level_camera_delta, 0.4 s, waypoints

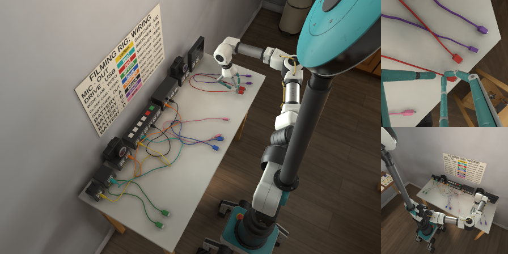R 277 1326 1086, 36 93 -9, 90 -38 -23, 15, tips 0 -29 167, 6 2 199, -6 1 199. Base. Camera 1367, 0 85 53, 100 0 0

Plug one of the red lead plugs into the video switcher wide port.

R522467500500403499516t500500500i476497491m525499491 B500499500
